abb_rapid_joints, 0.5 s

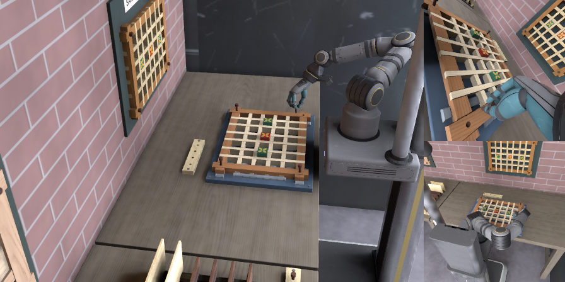R joints 134 68 80 127 -44 44 -59, 286 -227 74, 1 0 -100, 88 47 1, 6, tips 12 30 104, 18 45 105, 3 50 105. Torso joints 587. Base. Camera 284 1618 1072, 16 -83 -54, -98 -18 -2
MoveAbsJ [133.9,67.9,80.2,127.1,-43.7,43.6,-58.6], vmax, fine, tool0;
g_MoveTo 5.6;
Set_thumb [12.3,29.5,104.2];
Set_index [17.8,45.1,105.1];
Set_middle [3.3,50.2,105.3];
Set_torso [586.9];
Set_base [0.0,0.0,0.0];

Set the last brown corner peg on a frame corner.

MoveAbsJ [138.9,71.0,79.5,125.8,-44.9,48.9,-64.8], vmax, fine, tool0;
g_MoveTo 0.0;
Set_thumb [11.3,33.5,103.2];
Set_index [17.6,43.7,104.1];
Set_middle [3.3,46.2,104.3];
Set_base [0.0,-0.1,0.0];
